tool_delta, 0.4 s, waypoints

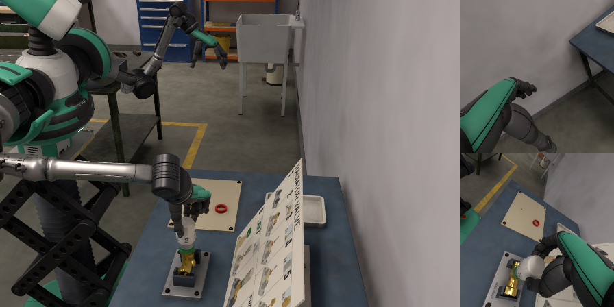R -103 577 721, -2 100 0, 30 0 95, 37, tips 15 19 124, 24 71 126, 6 70 125, -11 42 56, -22 42 51. L -84 427 1470, 0 100 0, -99 0 11, 96, tips 15 12 123, 21 -106 124, 4 -106 125, -13 -107 122, -28 -104 102. Base. Camera 726, 0 48 88, 100 0 0

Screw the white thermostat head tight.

R499499502499499502505t500497500i500503501m500503500r500500500l501500501 L500499500500500500500 B500500500
